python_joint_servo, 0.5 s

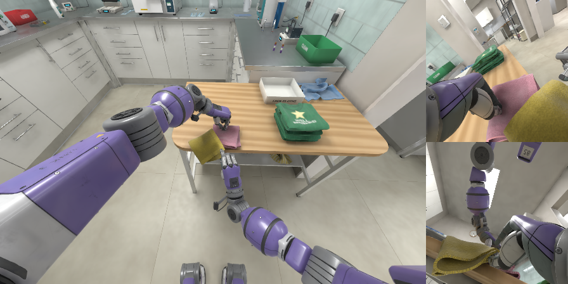R joints 32 15 -52 66 43 72 -27, 480 -37 821, 97 24 -4, 4 0 100, 15, tips 15 25 124, 16 67 126, 6 43 74, -10 40 66. L joints 94 -2 -78 18 120 -58 -83, 625 -53 827, 3 -17 -99, -13 98 -17, 0, tips 12 -41 124, 17 -49 125, 6 -45 63, -10 -43 56. Torso joints 434. Base. Head 0 52. Camera 160 0 1311, 62 0 -78, 0 -100 0
right.servo_j([0.560, 0.266, -0.911, 1.157, 0.744, 1.248, -0.467])
right.gripper.move(0.015)
right.move_thumb(0.015, 0.025, 0.124)
right.move_index(0.016, 0.067, 0.126)
right.move_middle(0.006, 0.043, 0.074)
right.move_ring(-0.010, 0.040, 0.066)
left.servo_j([1.645, -0.032, -1.367, 0.320, 2.102, -1.016, -1.445])
left.gripper.move(0.000)
left.move_thumb(0.012, -0.041, 0.124)
left.move_index(0.017, -0.049, 0.125)
left.move_middle(0.006, -0.045, 0.063)
left.move_ring(-0.010, -0.043, 0.056)
torso.move(0.434)
base.move(0.000, 0.000, 0.000)
head.move(-0.002, 0.902)

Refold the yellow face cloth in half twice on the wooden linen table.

right.servo_j([0.568, 0.253, -0.915, 1.115, 0.737, 1.270, -0.451])
right.gripper.move(0.005)
right.move_thumb(0.015, 0.032, 0.124)
right.move_index(0.016, 0.060, 0.126)
right.move_middle(0.006, 0.044, 0.075)
right.move_ring(-0.010, 0.039, 0.066)
left.servo_j([1.645, -0.037, -1.365, 0.307, 2.104, -1.018, -1.453])
left.move_thumb(0.016, -0.053, 0.120)
left.move_index(0.019, -0.036, 0.120)
